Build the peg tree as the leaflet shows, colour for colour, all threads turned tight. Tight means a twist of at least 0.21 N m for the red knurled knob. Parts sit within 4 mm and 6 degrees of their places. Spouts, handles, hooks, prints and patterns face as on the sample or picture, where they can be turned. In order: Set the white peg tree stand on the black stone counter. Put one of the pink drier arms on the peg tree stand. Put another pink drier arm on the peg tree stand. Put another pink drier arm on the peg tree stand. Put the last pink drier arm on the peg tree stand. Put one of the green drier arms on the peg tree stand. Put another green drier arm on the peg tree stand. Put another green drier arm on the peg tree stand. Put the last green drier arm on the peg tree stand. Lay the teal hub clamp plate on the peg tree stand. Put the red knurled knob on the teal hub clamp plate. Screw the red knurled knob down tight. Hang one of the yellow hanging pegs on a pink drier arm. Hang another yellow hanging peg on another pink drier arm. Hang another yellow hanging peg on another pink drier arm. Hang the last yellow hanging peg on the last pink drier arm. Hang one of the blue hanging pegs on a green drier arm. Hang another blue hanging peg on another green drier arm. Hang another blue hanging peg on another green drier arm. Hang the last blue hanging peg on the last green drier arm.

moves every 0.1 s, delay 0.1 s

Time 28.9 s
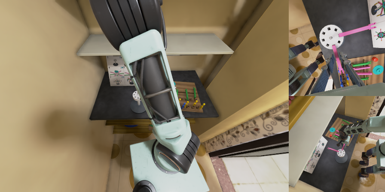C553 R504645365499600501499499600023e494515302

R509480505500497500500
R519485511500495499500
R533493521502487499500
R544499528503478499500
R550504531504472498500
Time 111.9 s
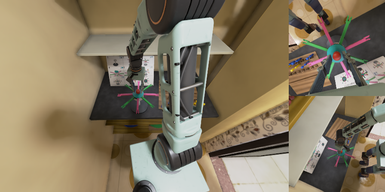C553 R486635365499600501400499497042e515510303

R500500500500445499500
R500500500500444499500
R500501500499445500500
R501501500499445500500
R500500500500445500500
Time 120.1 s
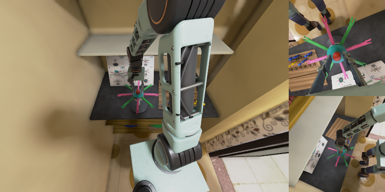C553 R486636365499600501400499496042e514510303

R500500500500445499500
R500501500500444499500
R500501500500445500500
R500500500499444500500
R500500500500444500500
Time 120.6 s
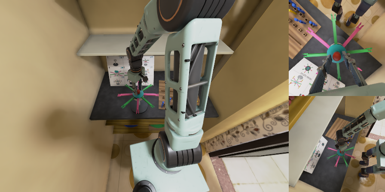C553 R486636365499600501463500407042e520510306

R500500500500445500500
R500500499500444500500
R500500500500446500500
R500500500500445499500
R500500500500445499500
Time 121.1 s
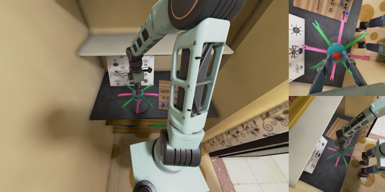C553 R486636365499600501553501415042e524511308

R500501500500445500500
R500501500500445500500
R500500500500445500500
R499500500499445500500e518507509
R500500500499445500500
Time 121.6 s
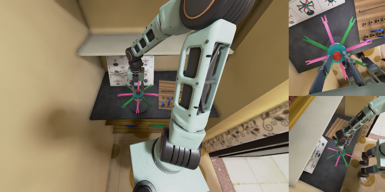C553 R486636365500600501599500515042e533514312

R500500500500458500500
R500500499500480500500
R499500499500495500500
hold
R500500501
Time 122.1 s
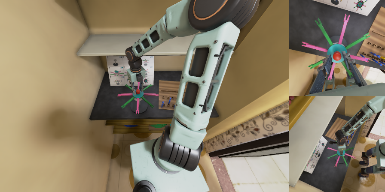C553 R486636365499600501586500551042e537515314

R500501500500500500484
hold
hold
hold
hold
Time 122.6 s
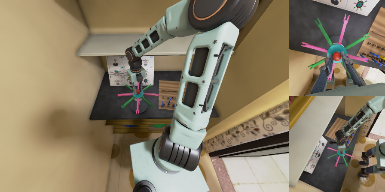C553 R486636365500600501586500551030e537515314

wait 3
R500500499500524501500
R500500499500547501500
R500500499500555500500
R500500499500556500500
R500499499500556500500
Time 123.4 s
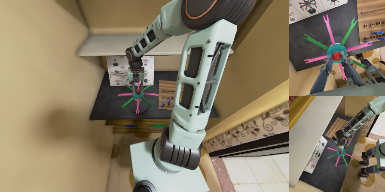C553 R486636365500600501598501478030e530513311

R500499500500556500500
R500499499500556501500
R501499499500556501500
R501499499500555500500
R501499499500555500500
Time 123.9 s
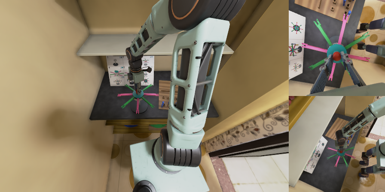C553 R486636365499600501539501408030e525511308

R501499499500556500500
R501499499501556500500
R501499499501556500500
R501499499500555500500
R501499499500556500500
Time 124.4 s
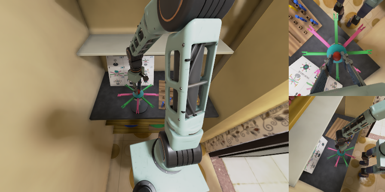C553 R486637365499600501441500420030e519510306

R501499499500556500500
R501499498500556500500
R501499498500555500500
R501499498500555500500
R500499499500555500500
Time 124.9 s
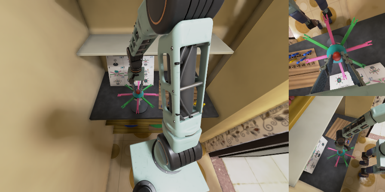C553 R486637365499600501401499512030e514510303

R500498499500555500500
R500498499500556500500
R500498499500556501500
R500498499500555501500
R500498499501555500500
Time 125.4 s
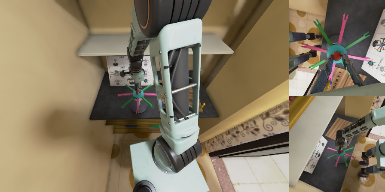C553 R486637365499600500461499592030e509510301

R500498499501556500500
R500498499501556500500
R500498499501555501500
R500498500501555500500
R500498500501552500500
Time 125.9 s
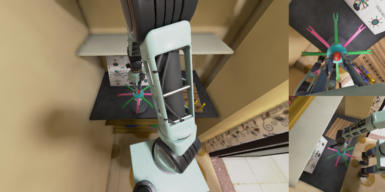C553 R486637365499600500568500573030e502511299

R500498500501533500500
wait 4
R500497500
R500496500
hold
hold
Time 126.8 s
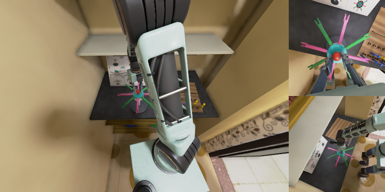C553 R486637365499600501586501551030e501511298

R500500499500500500500
hold
hold
hold
R500500499500500500512
hold
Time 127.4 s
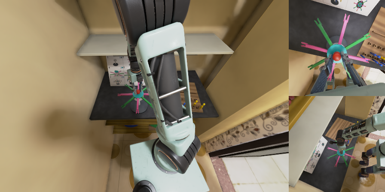C553 R486637365499600501586501551030e501511298

hold
hold
R500499501500493500500
R500497501500472499500
R501497501500454499500
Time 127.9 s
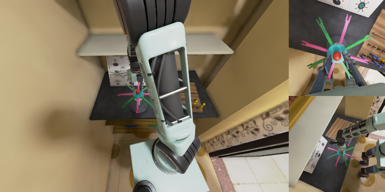C553 R486637365499600501580500559042e501511298

R501498500500447500500
R500499500500445500500
R500500500500444499500
R500501500500445499500
R500500500499445500500
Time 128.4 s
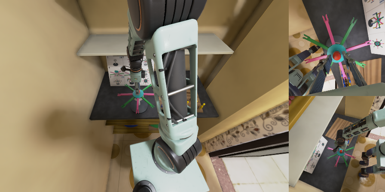C553 R486636365500600501493499600042e506510300

R500500500499444500500
R500500500500444500500
R500500499500445500500
R500500500500445500500
R500500500499445500500
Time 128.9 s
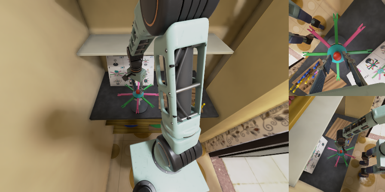C553 R486636365499600501410499544042e511510302

R500500500499444499500
R500500500500444499500
R500500500500444500500
R500500500500445500500
R500501500500444500500
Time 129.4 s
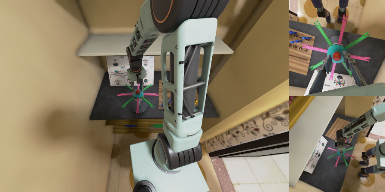C553 R486636365499600501418500443042e516510304

R499501500499445500500
R500500500499445500500
R500500500500444500500
R500500499500444500500
R500500500500445500500
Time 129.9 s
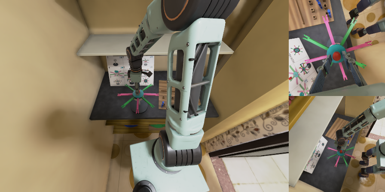C553 R486636365499600501507501400042e521510306

R500500500500444500500
R500500500500444500500
R500501500500444500500
R500501500500444500500
R500500500500445500500
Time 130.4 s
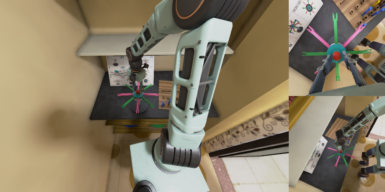C553 R486636365499600501590501456042e527512309

R500500500500444500500
R500500500500444500500
R500500500500452500500
R500500500500472500500
hold
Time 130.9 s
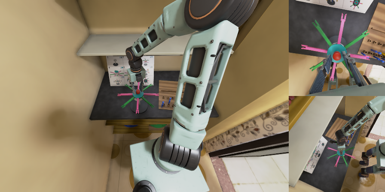C553 R486636365499600501587500548042e534514312

hold
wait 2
R500501500
R500502499
hold
R500501500
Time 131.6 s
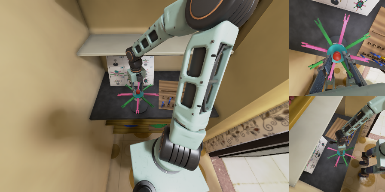C553 R486636365499600501586500551042e535514313

hold
hold
R500500500500500500479
hold
hold
hold
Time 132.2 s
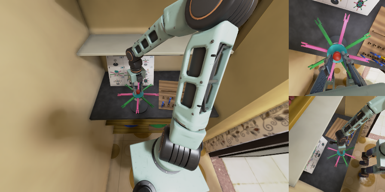C553 R486637365499600501586500551031e535514313

hold
hold
hold
hold
R499500500500523500500
R499500500500546500500
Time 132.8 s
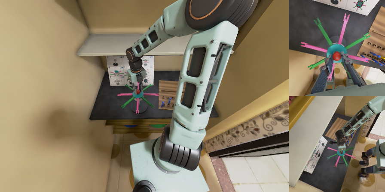C553 R486637365499600501586500551030e535514313

R499500500500554500500
R500500500500556500500
R500500500500556500500
R500500500501556500500
R501500500501556500500
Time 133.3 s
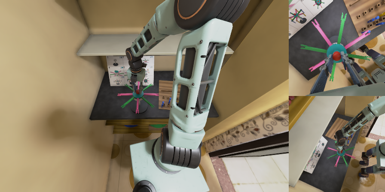C553 R486637365499600500586501448030e526512309

R501500500500555500500
R501500499500556500500
R501500499500556500500
R502500499501555500500
R502500499501555500500
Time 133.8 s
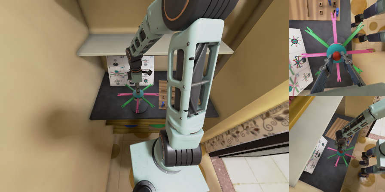C553 R486637365500600500498500400030e520511306

R502500498501556500500
R502500498501555500500
R502500498501556500500
R501500498500556500500
R501500498500555499500
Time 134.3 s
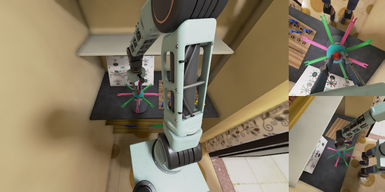C553 R486637365499600501412499452030e515510304

R501500497500552499500
R500500498500541500500
R499500501500483500500
hold
R500500503500486500504
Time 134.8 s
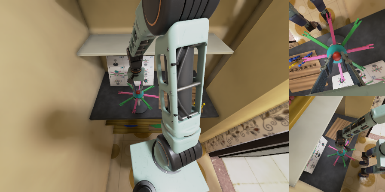C553 R486637365499600501401499486029e513510304

hold
hold
R500500503500500500490
hold
R500500503500502500500
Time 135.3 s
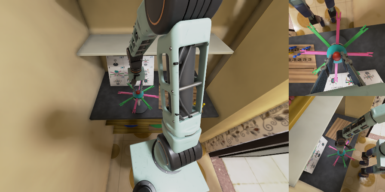C553 R486637365499600501401499484029e513510304

R500501503500508500500
R500501503500513500500
R500502503500515500500
R500502503500512500500
R500502503501506500500
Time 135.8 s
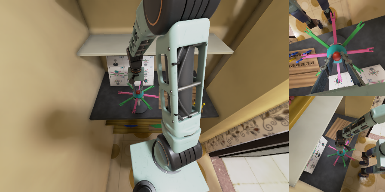C553 R486637365499600500400499501028e512510304

hold
hold
R500503503501508500500
R500503503501516500500
R500503503501520500500
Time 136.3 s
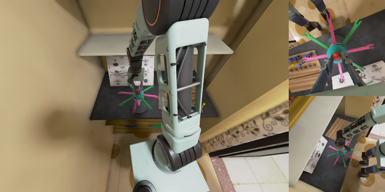C553 R486637365499600500401499514029e511510304

R500503501500520501500
R500503500500513501500
R500503499500506500500
hold
hold
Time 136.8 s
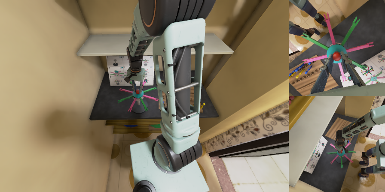C553 R486637366499600501406499534029e510510303

R500500500500500500500
hold
hold
hold
R500500500500500500515
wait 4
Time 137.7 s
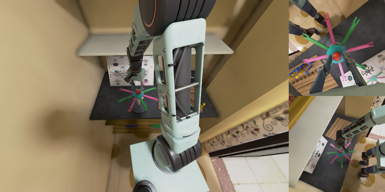C553 R486637365499600501406499533044e511510303

hold
R500492500500502500500
R501483499500503500500
R507481499
R516484500500502501486
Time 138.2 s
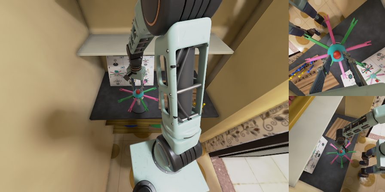C553 R487632365499600501407499536044e512509301

R532491501500506501500
R547497501500511500500
R556503501500515500500
R559507501500517500500
R560509502500518500500
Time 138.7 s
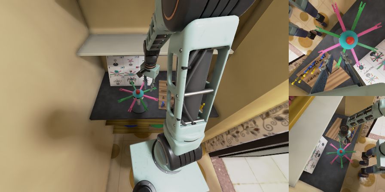C553 R509630366498600501415498552030e518507296

R559510502500518500500
R559511501499518499500
R559512501500519499500
R559513502500519499500
R557516501500518500500
